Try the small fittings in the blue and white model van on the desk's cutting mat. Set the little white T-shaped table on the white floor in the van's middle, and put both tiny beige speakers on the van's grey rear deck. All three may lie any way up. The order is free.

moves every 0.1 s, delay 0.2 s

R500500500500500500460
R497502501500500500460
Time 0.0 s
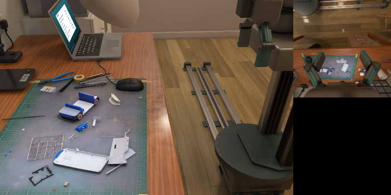C533 R559568393500600500505500400096e570519414

R492505504500500500460
R481512508500500500460
R469519514
R457526518
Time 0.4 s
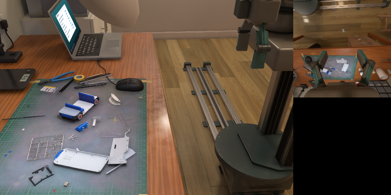C533 R557568394500600500505500400077e570519414

R449531522
R444534524
R442535524500501500500
R441535524
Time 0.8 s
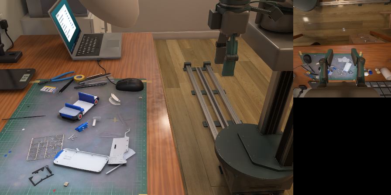C533 R544577400500600500505500400053e559525418

R440535523
R439534522500501501500
R439533521
R438533520500501501500
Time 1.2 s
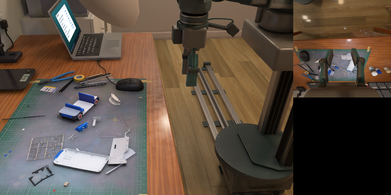C533 R525588407501600500504500400053e543535425

R438532520
R437532519
R437532518500501500500
R437532517
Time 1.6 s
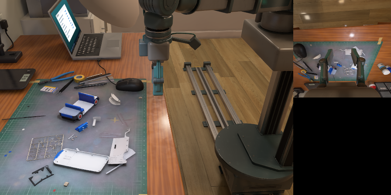C533 R505599414500600500504500400053e525544430

R436532516
R437532515500501501500
R437533515
R441535515
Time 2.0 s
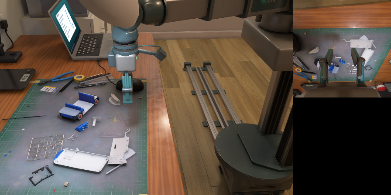C533 R484609419501600500503500400053e507553434

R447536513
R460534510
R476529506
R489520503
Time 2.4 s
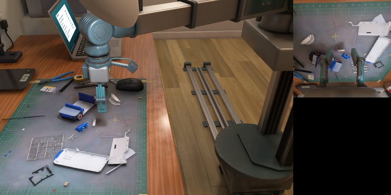C533 R466620424500600500502500400053e489562437

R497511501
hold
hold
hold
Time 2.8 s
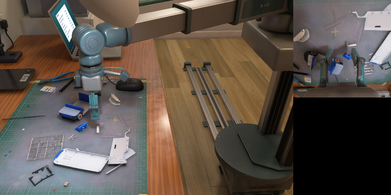C533 R462627425500600500502500400053e483569438

R502501494500499500500
R504503488500497500500
R507505476500492500500
R510506468500488500500
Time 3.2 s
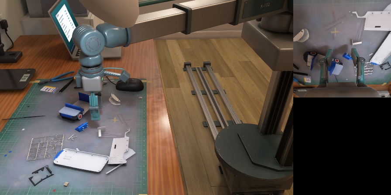C533 R462627424500600500503500400053e483569437

R510506468500488500500
R508505475500491500500
R505503484
hold
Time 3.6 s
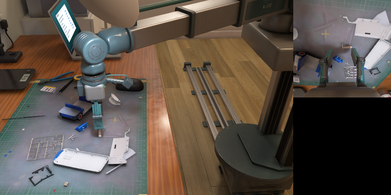C533 R465629415500600500514500401053e485571430

hold
hold
hold
R500506500
R500513500
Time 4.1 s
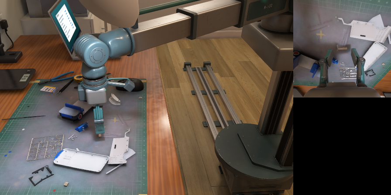C533 R465629412500600500517500401053e486571426

R500518500
R500518500
R500514500
R500510500500500500476
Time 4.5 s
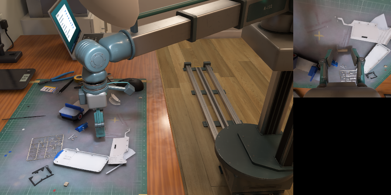C533 R466633412500600500517500401053e486574426

hold
hold
hold
hold
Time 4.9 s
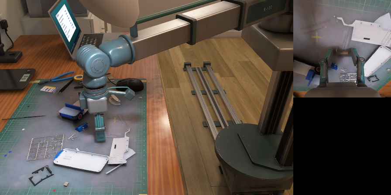C533 R466636412500600500517500401050e486578426

hold
R500499500
R500492500
R500483501500498500496
